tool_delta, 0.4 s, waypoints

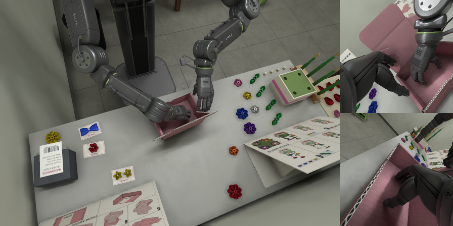R 89 790 301, 1 100 0, 94 -1 35, 64, tips 15 -1 104, 17 76 106, 3 76 105, -11 77 102, -23 79 90. L 157 681 322, -5 98 -20, -13 19 97, 78, tips 12 5 104, 18 -86 105, 4 -84 106, -11 -84 102, -23 -84 88. Base. Camera 1584, 7 93 37, 100 -7 0

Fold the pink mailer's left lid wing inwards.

R501498511500500500486t498506501i500499500m500500501r500500500l500500500 L459542495487530495499t500500500i500502500m499501500r500500500l500500500 B500500500
